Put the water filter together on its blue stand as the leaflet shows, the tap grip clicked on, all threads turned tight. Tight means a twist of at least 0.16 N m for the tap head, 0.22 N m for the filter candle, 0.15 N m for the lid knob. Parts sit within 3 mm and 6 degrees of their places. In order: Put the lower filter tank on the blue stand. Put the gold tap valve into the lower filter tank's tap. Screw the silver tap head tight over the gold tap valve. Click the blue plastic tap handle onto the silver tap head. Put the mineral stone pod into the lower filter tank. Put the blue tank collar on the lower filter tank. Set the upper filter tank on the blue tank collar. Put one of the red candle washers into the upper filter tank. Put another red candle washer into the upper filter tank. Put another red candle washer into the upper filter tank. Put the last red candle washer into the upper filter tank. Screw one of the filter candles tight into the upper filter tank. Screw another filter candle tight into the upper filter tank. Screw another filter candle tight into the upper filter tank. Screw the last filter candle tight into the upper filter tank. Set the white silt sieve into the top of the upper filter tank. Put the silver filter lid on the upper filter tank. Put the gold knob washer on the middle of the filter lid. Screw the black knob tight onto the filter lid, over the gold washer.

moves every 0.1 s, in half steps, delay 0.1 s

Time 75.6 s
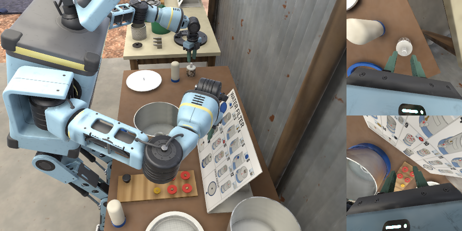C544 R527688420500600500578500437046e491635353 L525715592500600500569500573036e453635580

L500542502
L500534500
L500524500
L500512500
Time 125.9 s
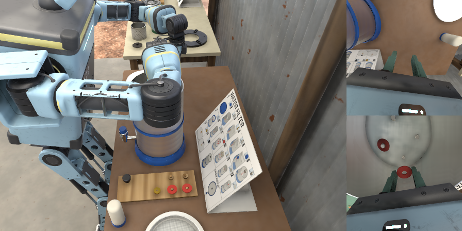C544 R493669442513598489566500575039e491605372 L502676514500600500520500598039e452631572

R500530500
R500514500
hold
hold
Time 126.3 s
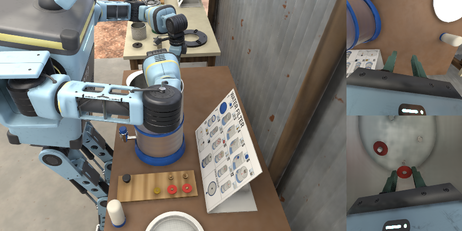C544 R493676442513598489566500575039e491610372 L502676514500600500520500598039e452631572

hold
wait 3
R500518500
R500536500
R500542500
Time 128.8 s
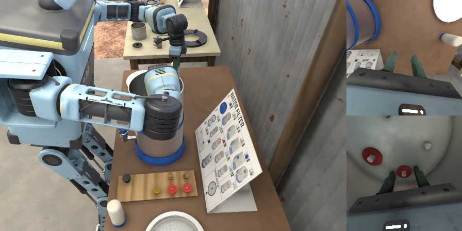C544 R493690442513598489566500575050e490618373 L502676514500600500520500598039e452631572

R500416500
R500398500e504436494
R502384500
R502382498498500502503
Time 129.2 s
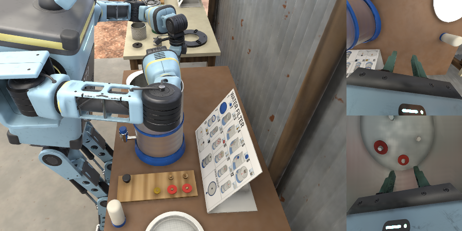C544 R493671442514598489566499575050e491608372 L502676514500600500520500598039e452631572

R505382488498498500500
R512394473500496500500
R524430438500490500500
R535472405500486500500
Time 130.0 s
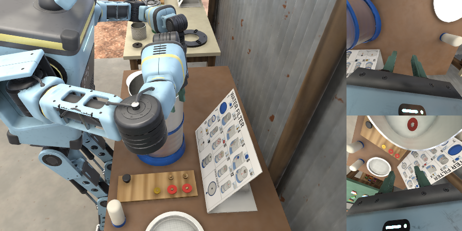C544 R503649415515599491556499583053e482596346 L502676514500600500520500598039e452631572

R527590426500488500500e464542440
R525596430500490500500
R522598444500492498500
R515608459500494500500
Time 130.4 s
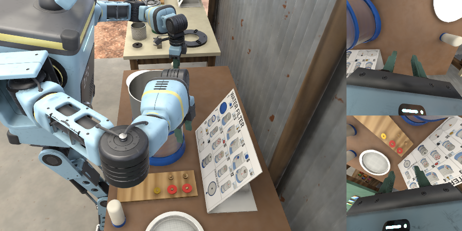C544 R509669399515599492548500587053e474605333 L502676514500600500520500598039e452631572

R510616473
R507618483500498500500
R505616490e499548510
R503614490500498498500e501546514
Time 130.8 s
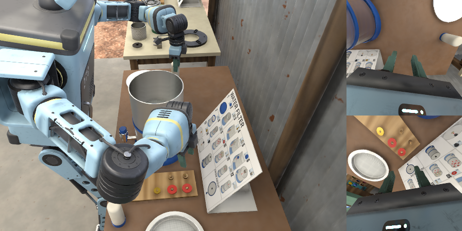C544 R511695393515599492546500589053e472617331 L502676514500600500520500598039e452631572

R503602490e501544514
R501592492
R502570494
R500556496
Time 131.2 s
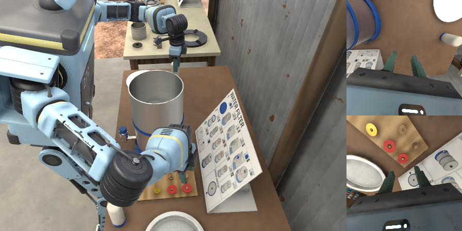C544 R512716391515598492545500589053e472627334 L502676514500600500520500598039e452631572

R500542498
R502530500
R502516500
R500504500
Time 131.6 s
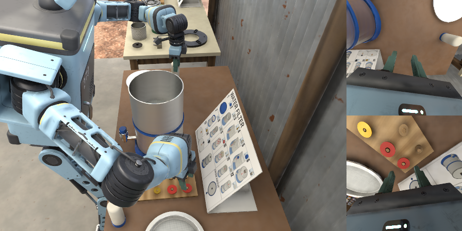C544 R512724391516598492545500589053e472632336 L502676514500600500520500598039e452631572

hold
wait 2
R500514500
R498530500502498502500
R498538500
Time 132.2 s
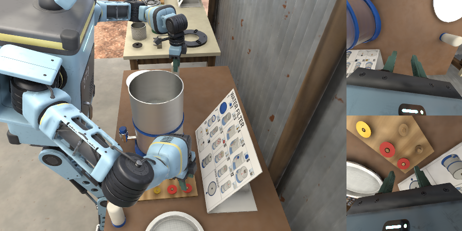C544 R512726390516598492545500589053e472633337 L502676514500600500520500598039e452631572

R500536500
R498530500
R500522500
R500512500
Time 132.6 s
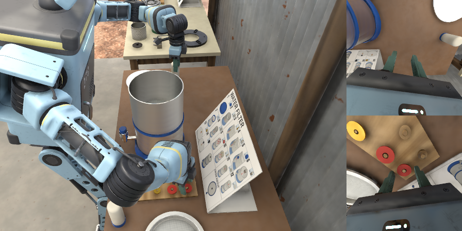C544 R512734391515599493544500590053e472637339 L502676514500600500520500598039e452631572

hold
hold
R500500500500500500496
hold
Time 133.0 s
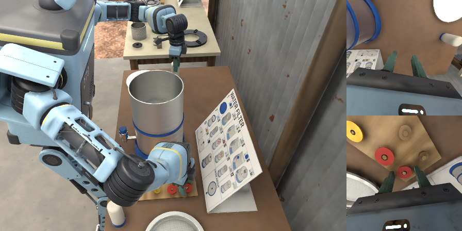C544 R512735391515599493544500590053e472638340 L502676514500600500520500598039e452631572

R500500500500500500496
hold
R500498500500500500496
hold
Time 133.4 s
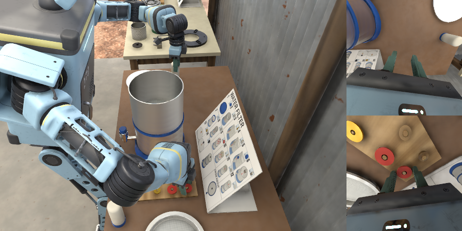C544 R512735391515599493544500590045e472638340 L502676514500600500520500598039e452631572

R502500498500502500496
hold
R500500500500500500496
hold
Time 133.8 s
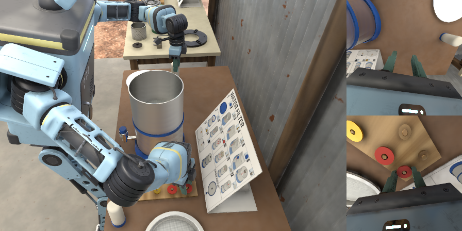C544 R512735390515599493545500589039e472638340 L502676514500600500520500598039e452631572

hold
R500476500
R500446502500498500500
R499416508500496500500
R497396512500494500500e504444478
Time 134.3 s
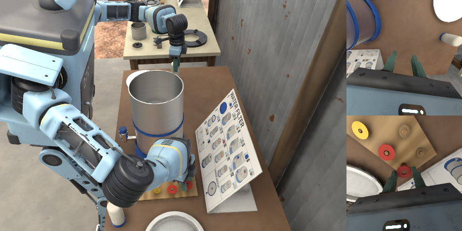C544 R512730391515599493544500590039e471635338 L502676514500600500520500598039e452631572

R495386516500492500500
R493384519500490500500
R495382520498488502500
R495382520498488502500
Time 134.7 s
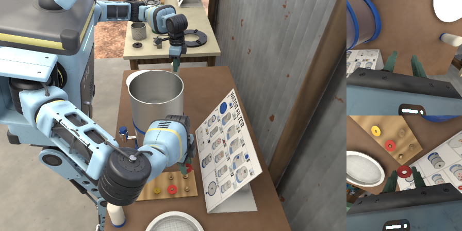C544 R511702395516599494538499593039e472623332 L502676514500600500520500598039e452631572

R495382520500488500500
R494382523500488500500e506442500
R492386531500484500500e511442509
R491394541500480500500e515448519
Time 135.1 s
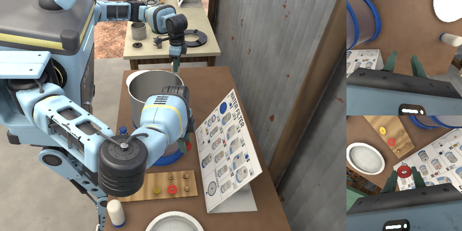C544 R509676400517598496529500596039e473611331 L502676514500600500520500598039e452631572

R487398549500474502500
R486404557500470502500
R484412563500466500500
R481422568500464500500
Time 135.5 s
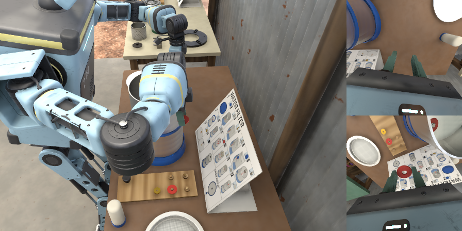C544 R506654411517599499508500600039e476600336 L502676514500600500520500598039e452631572

R477448578500460500500
R476476588500454500500e533480566
R474494592500450500500
R474498592500450500500
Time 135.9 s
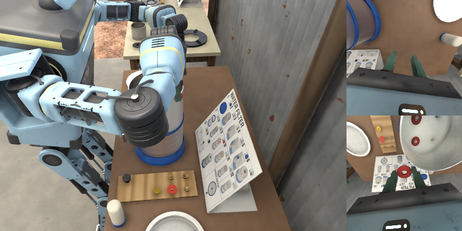C544 R501644429516599504476500597039e483593348 L502676514500600500520500598039e452631572

R475500594502450500500
R475500594502452500500
R472504592502452498500
R474516588502452498500
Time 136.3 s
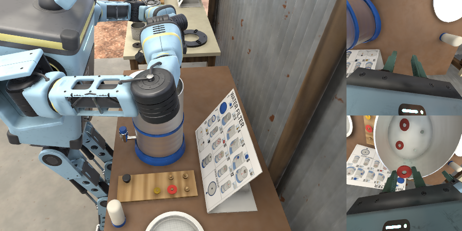C544 R496644447514599509446500584039e489594365 L502676514500600500520500598039e452631572

R482552563500466500500e510524553
R488586535500482500500
R495596512502492500500
R498592502
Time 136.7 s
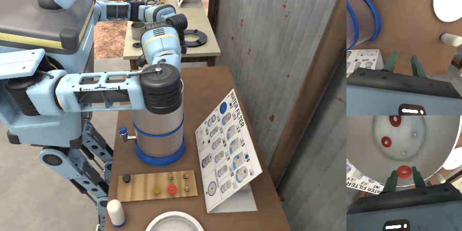C544 R492657461512599512425501566039e491599378 L502676514500600500520500598039e451630572

R500576500
R498560500
R498542500
R500528500
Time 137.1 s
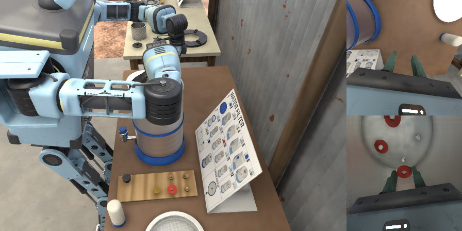C544 R492673461512599513425500566039e492609378 L502676514500600500520500598039e452631572

R500516500
hold
hold
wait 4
R502516498
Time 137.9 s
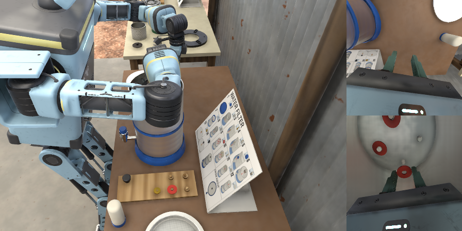C544 R492676461512598513425500566039e492611379 L502676514500600500520500598039e451631572

R502534498
R500540498
R500536498
R500530498
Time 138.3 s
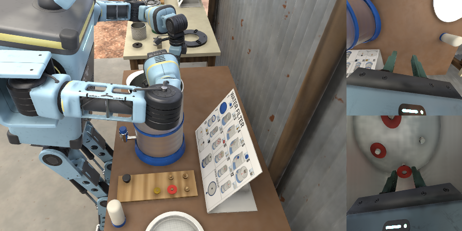C544 R492682461512599513425500566039e491614379 L502676514500600500520500598039e451631572

R498528498
R500524500
R500522502
R500518500
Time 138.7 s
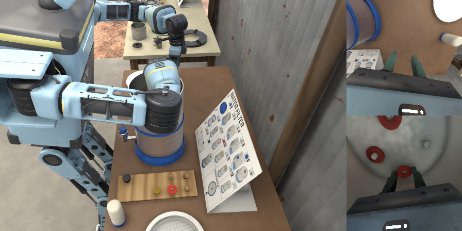C544 R492688461512598513425500566039e491618379 L502676514500600500520500598039e451631572

R500510500
R500504500
hold
hold
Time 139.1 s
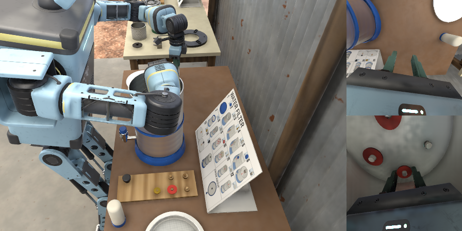C544 R492690461512598513425500566039e491619379 L502676514500600500520500598039e451631572

hold
R500500500500500500511
hold
hold
hold
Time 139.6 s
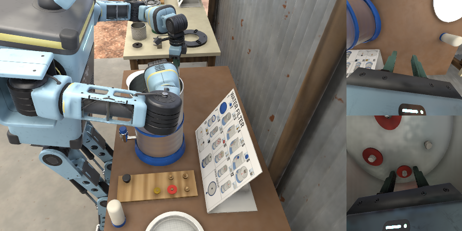C544 R492691461512598513425500566050e491619379 L502676514500600500520500598039e451631572

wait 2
R500474500
R500446500
R502416500
R500398500
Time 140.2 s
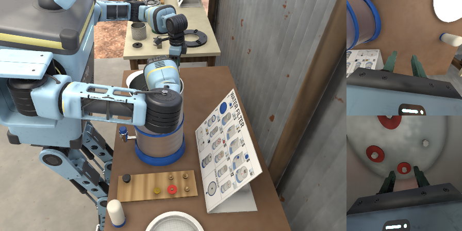C544 R492685461512598513425500566050e491616379 L502676514500600500520500598039e451631572

R500384500
R500382498500500500503
R502384494500506500500
R503396486498516502500
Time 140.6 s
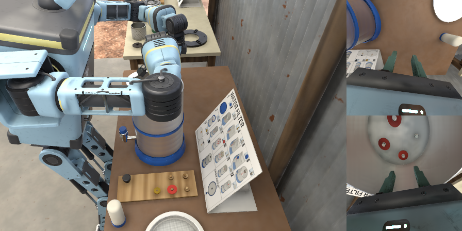C544 R492660461512598513425500566053e491603377 L502676514500600500520500598039e451631572

R506430468498538502500e492450478
R506470449500558500500
R508492439500566500500
R508498439500568500500
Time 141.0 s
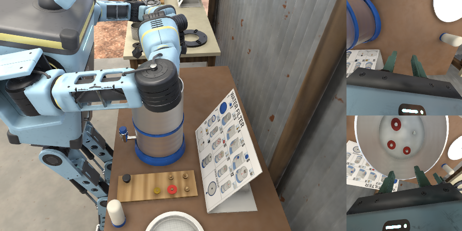C544 R493645454514598509445500584053e490592372 L502676514500600500520500598039e452631572

R508500439498568500500
R506500441498568500500
R506500439500570500500
R506502439500568500500
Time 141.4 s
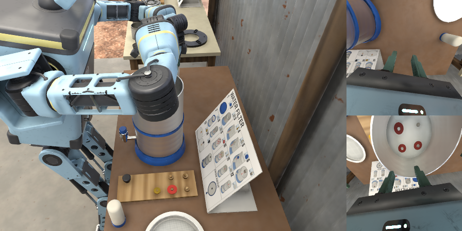C544 R494644442517598502487500599053e488591363 L502676514500600500520500598039e452631572

R504502440500568502500e485490463
R504500440498568502500
R506500439498568500500
R504506442500568500500
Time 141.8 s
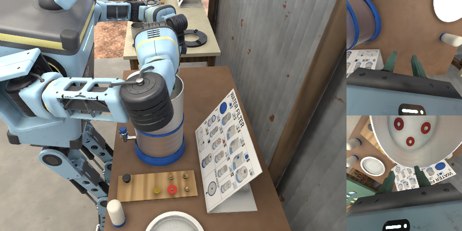C544 R495644427515599493544500590053e485589354 L502676514500600500520500598039e452631572

R504518442500568500500
R502534444498564500500
R502550448498562500500
R502558450500560500500e485526465
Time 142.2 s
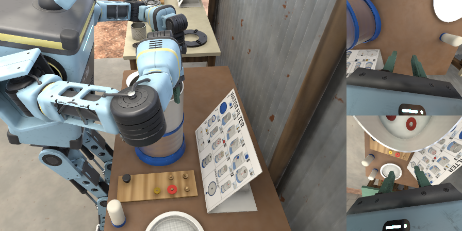C544 R496648415510599486582500557053e481592346 L502676514500600500520500598039e452631572

R502562450500558500500e484528465
R503562452500556500500e482532467
R503564454500556500500e482534467
R501570454500554500500e482536469
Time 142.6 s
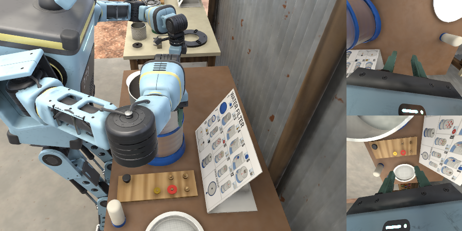C544 R497662404503599483599500515053e478598338 L502676514501600500520500598039e452631572

R501586462500546500500e486544477
R502596472500536500500e491548489
R500610478500526500500e496554496
R501612482500520498500e496554502
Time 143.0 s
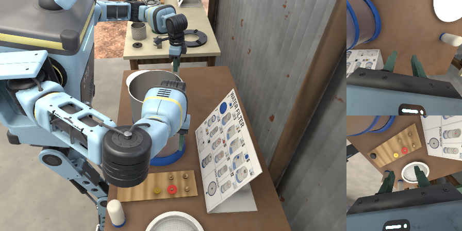C544 R497680395497599483598500480053e475608334 L502676514500600500520500598039e452631572

R501612484500518500500e498554506
R501608486500518500500e499552510
R499600488500516500500
R501584490500514498500
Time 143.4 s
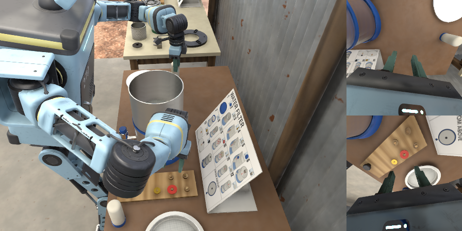C544 R497705391494598484594500466053e474620335 L502676514500600500520500598039e452631572

R499570492500510498500
R500556496502506498500
R500542498
R500528498500502500500
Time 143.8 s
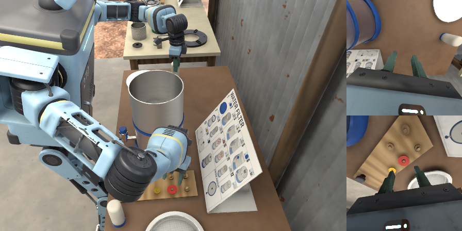C544 R497720390493599484591500459053e474628337 L502676514500600500520500598039e452631572

R500514500
R500504500
hold
hold
